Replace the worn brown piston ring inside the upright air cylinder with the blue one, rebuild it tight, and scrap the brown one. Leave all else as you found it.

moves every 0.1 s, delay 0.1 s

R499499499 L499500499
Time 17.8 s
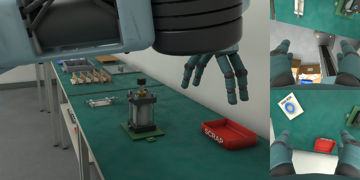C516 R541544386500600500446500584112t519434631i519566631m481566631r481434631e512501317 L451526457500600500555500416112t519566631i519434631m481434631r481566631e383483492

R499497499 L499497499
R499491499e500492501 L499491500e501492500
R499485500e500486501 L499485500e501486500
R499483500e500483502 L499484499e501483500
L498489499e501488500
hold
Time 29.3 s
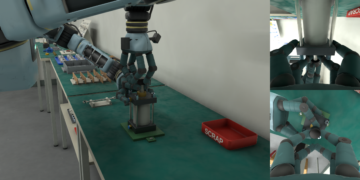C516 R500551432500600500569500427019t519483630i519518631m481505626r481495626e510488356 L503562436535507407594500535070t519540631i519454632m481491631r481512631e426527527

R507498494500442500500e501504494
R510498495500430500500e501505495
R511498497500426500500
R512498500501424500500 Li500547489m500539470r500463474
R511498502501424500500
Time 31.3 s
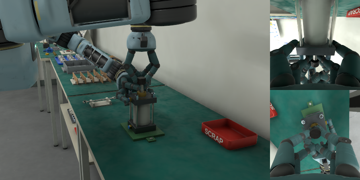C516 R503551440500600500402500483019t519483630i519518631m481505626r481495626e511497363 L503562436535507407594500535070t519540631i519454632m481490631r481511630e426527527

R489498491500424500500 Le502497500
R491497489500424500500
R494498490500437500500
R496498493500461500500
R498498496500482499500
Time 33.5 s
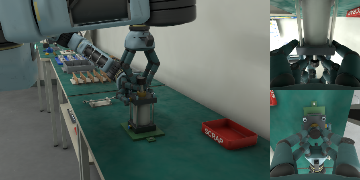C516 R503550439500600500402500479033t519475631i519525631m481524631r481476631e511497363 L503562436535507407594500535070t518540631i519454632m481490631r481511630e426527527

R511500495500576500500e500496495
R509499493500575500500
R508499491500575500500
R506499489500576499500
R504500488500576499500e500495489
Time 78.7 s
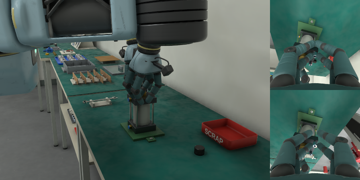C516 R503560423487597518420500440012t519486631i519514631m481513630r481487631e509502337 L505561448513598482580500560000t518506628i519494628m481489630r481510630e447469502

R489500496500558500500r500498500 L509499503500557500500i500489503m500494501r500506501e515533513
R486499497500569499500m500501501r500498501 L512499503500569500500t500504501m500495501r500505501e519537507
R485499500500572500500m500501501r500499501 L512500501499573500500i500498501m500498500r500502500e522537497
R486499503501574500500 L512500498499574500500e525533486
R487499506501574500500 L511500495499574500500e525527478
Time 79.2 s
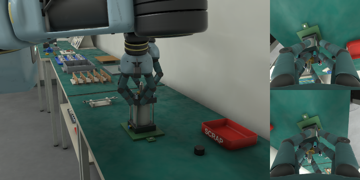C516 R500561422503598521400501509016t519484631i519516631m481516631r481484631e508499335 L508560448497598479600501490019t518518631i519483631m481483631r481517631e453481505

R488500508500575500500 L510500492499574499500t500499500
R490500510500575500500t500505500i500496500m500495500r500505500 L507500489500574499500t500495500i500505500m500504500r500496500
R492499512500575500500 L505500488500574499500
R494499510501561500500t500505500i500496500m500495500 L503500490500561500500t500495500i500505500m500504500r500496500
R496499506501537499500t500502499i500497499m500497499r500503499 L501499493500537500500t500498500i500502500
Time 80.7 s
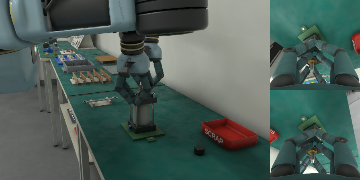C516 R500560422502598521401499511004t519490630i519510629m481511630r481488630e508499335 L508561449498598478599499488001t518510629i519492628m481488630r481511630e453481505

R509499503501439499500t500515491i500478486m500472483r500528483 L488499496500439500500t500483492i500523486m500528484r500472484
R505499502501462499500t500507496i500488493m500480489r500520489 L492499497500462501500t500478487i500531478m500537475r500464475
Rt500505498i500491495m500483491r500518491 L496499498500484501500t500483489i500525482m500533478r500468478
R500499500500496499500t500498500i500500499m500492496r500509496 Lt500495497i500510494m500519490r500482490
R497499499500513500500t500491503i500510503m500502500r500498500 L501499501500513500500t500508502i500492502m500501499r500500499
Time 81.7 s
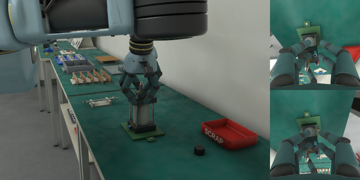C516 R501560422498598522401500488019t519482631i519517631m481516631r481484631e508500334 L507560448502598479599500511020t518519631i519482630m481484631r481516631e451479506

R487499505500574500500t500501500i500499500 L511500495499574500500t500499500m500501500r500499500
R488499507500574500500e507490538 L510500492499574499500i500501500
R490499510501575500500t500505500i500495500m500495500r500505500 L508500490499574499500t500496500i500505500m500505500r500494500
R492499512501575499500t500505500i500494500 L505499488499574499500t500495500m500505500
R494499510501561499500t500505500 L502499489500561500500i500505500m500505500r500495500
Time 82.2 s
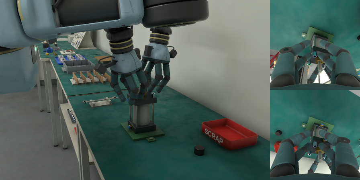C516 R496560424518598512441501581017t519484631i519516631m481516631r481484631e511496346 L512560447481597487558500419018t518517631i519483631m481484631r481516631e461489497

R496499506500537500500t500503499i500496499m500496499r500504499 L501499493500537500500t500495500i500505500m500504500r500499500
R498500500500503500500t500509496i500486494m500486494r500514494 L499500499500503500500t500495497i500509496m500509496r500490495e500498497
R501500494500469500500t500515492i500477487m500476487r500523487 L497500505500469499500t500489494i500518491m500518490r500480490
R503499490500444500500t500514493i500478487m500475486r500524487e497501463 L495499510500444499500t500487493i500521488m500523487r500475487
R505499489500431500500t500508496i500487492m500480489r500519490e495503455 L492499511500431500500m500523487r500476487
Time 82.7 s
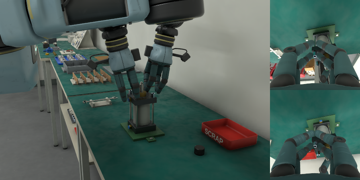C516 R495560426522598504478501598000t519493628i519505628m481511630r481490630e511496353 L513561445478597495521500402000t518508629i519494628m481489631r481511631e464491491

R508499490500427500500t500501500i500497498m500489496r500510496e493505456 L490499510500426500500t500496499i500506497m500515493r500485493
R510499492500426500500t500495502i500505502m500498499r500501500e492506462 L488498508500426500500t500504502i500496501m500505498r500494498
R511499494501426500500i500505501 L487498506500426500500t500506502i500493502m500503499r500497499
R512499497501426500500i500504501 L485499503499426501500e477472515
R512499500501425500500t500505498i500493497m500488495r500512495 L485499500499425501500t500499499i500501499m500509496r500492496
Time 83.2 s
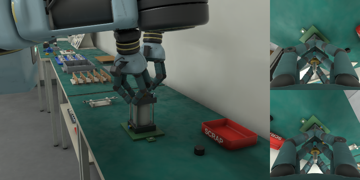C516 R499560422507598521405500532001t519490630i519508629m481512631r481488631e509498336 L509560448494598480595499468001t518510629i519493628m481488631r481511631e455484504

R512499503501425499500t500513494i500482490m500477488r500523488 L485499497499425501500t500489495i500515492m500521489r500479489
R510499503501438499500t500518490i500474484m500470481r500530481 L488499496500438501500t500481489i500527482m500532479r500468479
R505499502501462499500t500512493i500482489m500474485r500526485 L492499497500462500500t500480488i500529480m500536474r500464474
Rt500509495i500486491m500477487r500523487 L496499499500484500500t500485491i500523484m500533478r500467477
R499499500500496499500t500500499i500497498m500488494r500512494 Lt500495498i500509495m500519490r500481490
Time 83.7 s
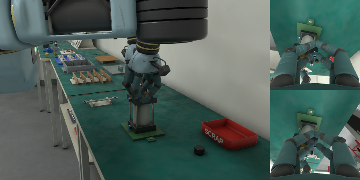C516 R503560423487597518418500443000t519494628i519504627m481510630r481490630e509502336 L505560448513598482582500557000t519507627i519497626m481490630r481509630e448470503

Rt500491503i500510503m500501500r500499500 L499498500500501501500t500508503i500491503m500501499r500500499
R499499499500501500500t500488503i500515504m500506501r500494501 Lt500512504i500484505m500494501r500507501
Rm500507501r500494501 L499499500500501500500m500494501r500507501
Rt500495501i500508502r500495501 Li500490503m500494501r500507501
Rt500499500m500502500r500498500 Lt500501500i500497501m500497500r500503500
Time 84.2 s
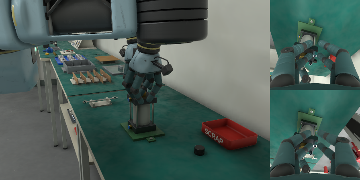C516 R503560423487597518420500440016t519483631i519515630m481514631r481485631e509502337 L505560448513598482581500559015t518517631i519485630m481486631r481514631e448470503

Rt500501500 Lm500499500r500501500
R498500500500504500500i500500501 L500500500500504500500t500499500m500501500r500499500
R495500499500524500500i500499500e498494495 L503500501499524500500i500501500
R491500497499547500500t500501500i500499500 L507500503499546500500
R488500497499564500500 L511500504499563500500t500499500
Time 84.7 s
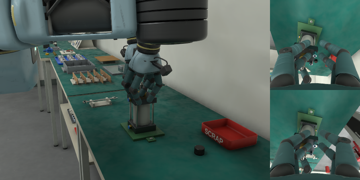C516 R503560423488597519416500446019t519482631i519518631m481517631r481483631e509501336 L505560448512598481585500553019t518518631i519482631m481483631r481517631e448471503

R486499499500571500500t500501500i500499500 L512500502499571500500i500501500
R486499502500574500500 L512500499499574500500t500499500e524532488
R486499504500574500500 L511500496499574500500
R487500506500575500500e507490535 L510499493499574499500
R488500509500575500500t500505500i500495500m500495500r500505500e507490542 L509499490500574499500t500495500i500504500m500505500r500495500
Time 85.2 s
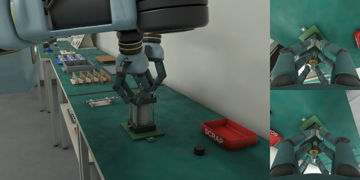C516 R498560423509598520409500540017t519483631i519517631m481517631r481483631e509498338 L510560448490597479592501460017t518517631i519483631m481484631r481516631e456486503

R491499511501575500500 L506499489500575499500
R493499512501570499500t500505500i500495500r500505500 L504500488500570499500t500495500i500504500m500505500r500495500
R496499508501549499500t500502499i500496499m500496499r500504499 L502500491500550500500t500497500i500504500m500499500r500497500
R497500503500522500500t500508496i500486493m500486493r500515493 L500500496500522500500t500496498i500506498m500508497r500492497
R499500497500485500500t500514492i500477487m500477487r500524487 L498499503500485500500t500491495i500514493m500517492r500484492
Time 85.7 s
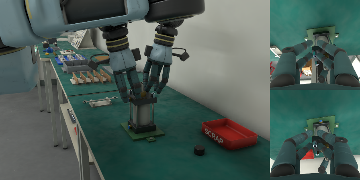C516 R495560426522598503484500599007t519489631i519512631m481512631r481487631e511495355 L513560444477597497516501401007t518511631i519488631m481487631r481512631e464492491

R501499492500455500500t500514493i500478487m500475486r500525486e498501470 L496499508500454499500t500488494i500518490m500522489r500479489e490492521
R504499489500436500500t500509496i500486492m500479489r500521489e496503458 L493499511500435499500t500492496i500514493m500520490r500481490e484488530
R506499489500428500500t500502499i500496498m500489495r500512495e494505454 L491498511500428500500t500499500i500504499m500511495r500489495e479484533
R508499490500426500500t500495502i500506502m500499499r500502499e493508457 L489498509499426500500t500504502i500495502m500503499r500498499
R510499492500426500500t500495502i500506502r500502499e493509465 L487499507499426500500t500504502
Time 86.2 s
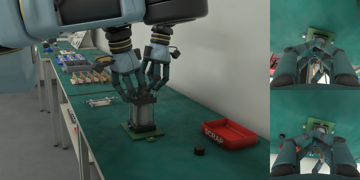C516 R497560424516598514435500576000t519493628i519504627m481510630r481490630e510496344 L512560447483598486565500424000t518506628i519494628m481489630r481510630e460489498

R512499495500426500500e494507477 L486499504500426500500t500503501
R513499498501426500500t500506497i500491496m500485494r500515493 L485499501500426501500t500496498i500505497m500512495r500489495
R513499501501425500500t500516491i500477486m500473485r500527484 L485499498499425501500t500489495i500515492m500520490r500481490
R512499503501429499500t500522487i500469478m500465476r500535475 L487499496499429501500t500487493i500520489m500525486r500476486e485461489
R508499503501449499500t500516491i500477484m500468479r500531479 L490499496499450500500t500492496i500514493m500521489r500479489e491469487
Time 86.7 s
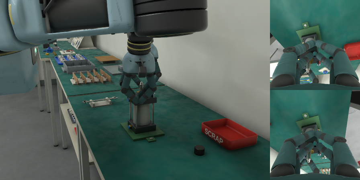C516 R501560422495598521402499480000t519493628i519504627m481510630r481490630e508500335 L507560448505597478598500521000t518506628i519494627m481489630r481510630e450478506

R503499502t500512493i500482488m500472483r500527483 Lt500496497i500507496m500516492r500484492
Rt500506497i500490493m500479489r500520489 Lt500500499i500502499m500511495r500489495
R498499499500503499500t500495501i500504501m500494497r500506497 L500498500500503501500t500507502i500494502m500502499r500499499
R495499497500525499500t500488503i500515504m500505501r500495501 L503498502500525501500t500511503i500488504m500495501r500505501
R491499496500548500500t500488503i500516504m500506501r500494501 L508499503500548500500i500488504m500494501r500506501
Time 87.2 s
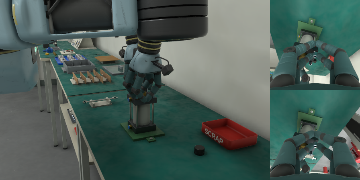C516 R503560423487598517420500441000t519492628i519504626m481511630r481490630e509501337 L505560448514597482581500559000t519508628i519494627m481489630r481511630e447470503

R488499497500565500500t500492503i500512504m500506502r500494502e497491493 L511500503500564500500r500506501
R486499499500572500500t500498501i500505502m500504501r500496501 L512500502500571500500i500496501r500503501
R485500501500574500500i500501501m500501501r500498501 L512500499499573500500i500499500m500499500r500501500
R485500504501574500500t500501500i500499500 L511500497499574500500t500499500
R487500506501574500500t500501500r500501500 L510500493499575500500e526522471
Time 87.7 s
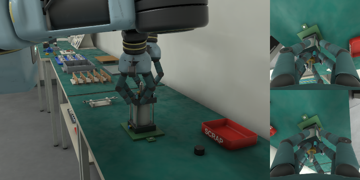C516 R499560422505598521402501520021t519481631i519519631m481517631r481483631e509498336 L509560448495597478598501480019t518518631i519483631m481483631r481517631e454484505

R489499509501574500500t500504500i500496500m500494499r500506499 L509500491500575499500t500496500i500505500m500505500r500495500
R491499511501575500500e506492544 L506500488500574499500t500496500
R493499512500571500500t500504500i500496500r500506499e504494545 L504499488499570499500t500496500i500505500m500505500r500495500
R496499508500550500500t500504500i500496500m500499500r500503500e501497533 L501499491499549500500t500496500i500504500m500501500r500496500
R497499504500522500500t500505500i500495500r500499500e501499512 L500499496500522500500t500495498i500509496m500510496r500491496
